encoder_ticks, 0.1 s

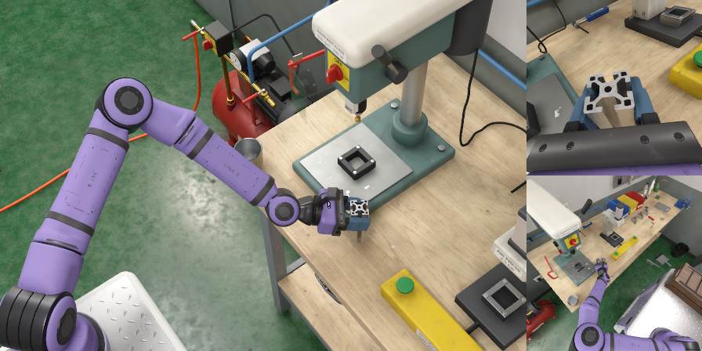R joints 50 73 -57 110 28 -32 -138, 108 -785 981, -56 -79 -25, -82 58 1, 40. Camera -591 -168 2462, 51 -28 -81, -57 -82 -9
2619,2874,1398,3294,2365,1682,482,40

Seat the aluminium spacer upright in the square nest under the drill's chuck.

2612,2828,1381,3308,2319,1690,481,30
